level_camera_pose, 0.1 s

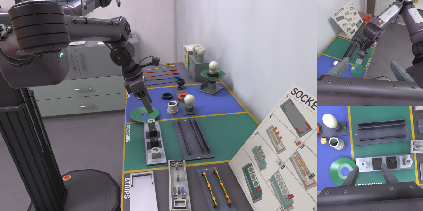R -53 406 744, 34 94 3, 11 0 -99, 60. L -208 75 915, 27 64 -72, -93 0 -36, 110. Base. Camera 1347, -2 48 88, 100 5 0
R487601436534594503511500401060 L448519479527564428407500464110 B500500500

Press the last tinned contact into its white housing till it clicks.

done
